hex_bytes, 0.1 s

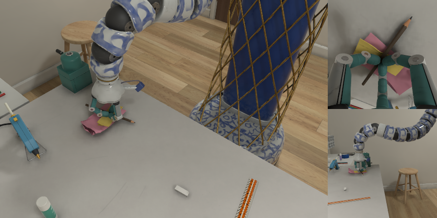R -165 606 599, -10 99 4, -33 0 -94, 4, tips 0 -13 132, 7 5 133, -7 5 133. Camera 618, 0 69 72, 100 -1 0

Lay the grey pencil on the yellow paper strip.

7FF8017FA800800800FFF8007EC8028218148047D082480A
